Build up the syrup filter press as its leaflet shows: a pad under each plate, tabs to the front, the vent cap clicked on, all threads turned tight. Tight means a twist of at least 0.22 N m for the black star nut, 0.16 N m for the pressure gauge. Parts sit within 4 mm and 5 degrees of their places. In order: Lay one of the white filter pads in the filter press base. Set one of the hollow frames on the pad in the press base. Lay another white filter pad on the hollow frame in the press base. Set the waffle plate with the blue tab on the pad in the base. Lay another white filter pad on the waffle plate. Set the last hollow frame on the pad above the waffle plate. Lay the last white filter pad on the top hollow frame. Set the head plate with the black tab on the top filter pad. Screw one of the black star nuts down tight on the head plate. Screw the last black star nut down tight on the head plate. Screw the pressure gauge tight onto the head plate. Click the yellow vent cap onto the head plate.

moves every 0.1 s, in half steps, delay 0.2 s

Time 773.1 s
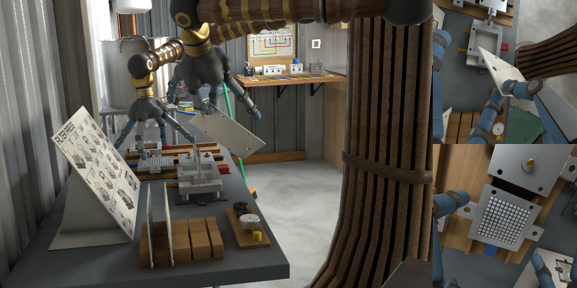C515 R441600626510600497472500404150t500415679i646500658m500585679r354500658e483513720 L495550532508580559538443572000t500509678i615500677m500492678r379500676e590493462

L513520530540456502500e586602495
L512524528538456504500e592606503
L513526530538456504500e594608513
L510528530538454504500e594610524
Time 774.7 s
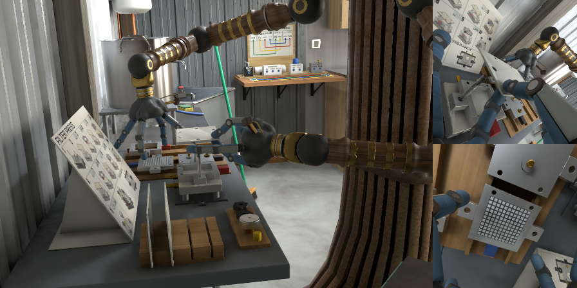C515 R442600626510600497472500404150t500415679i646500658m500585679r354500658e483514719 L497577554416501555499400500000t500509678i615500677m500492678r379500676e659575497

L506498500500500500500
hold
hold
L500506500501496501500
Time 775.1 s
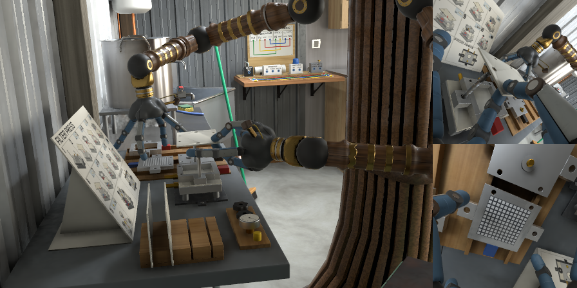C515 R442600626510600498472500404150t500415679i646500658m500585679r354500658e483514719 L497579554416501555499400500000t500509678i615500677m499492678r379500676e659575498

L500512500504494504500
L503514500503496506500
L503516500501496504500
L500516500
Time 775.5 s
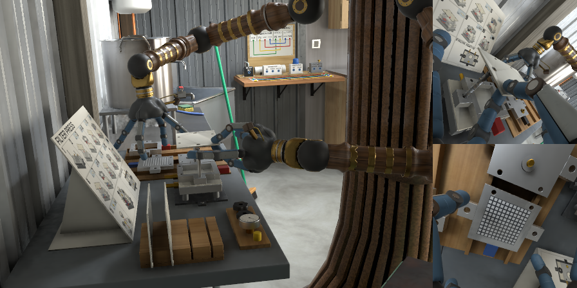C515 R441600626510600498472500404150t500415679i646500658m500585679r354500658e483514719 L497580554415499553500400499000t500509678i615500677m499492678r379500676e660578502

L501512501
L503508500
hold
hold
